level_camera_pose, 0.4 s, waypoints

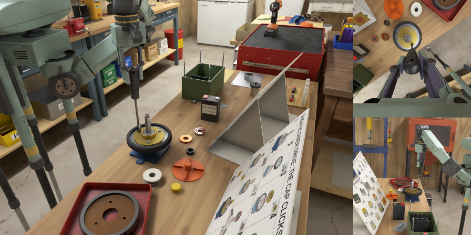R -136 291 719, -1 100 -1, -89 -1 -45, 31. Base. Camera 570, -1 53 85, 100 2 0
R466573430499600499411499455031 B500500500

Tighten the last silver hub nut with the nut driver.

R466574429498600500400498500022
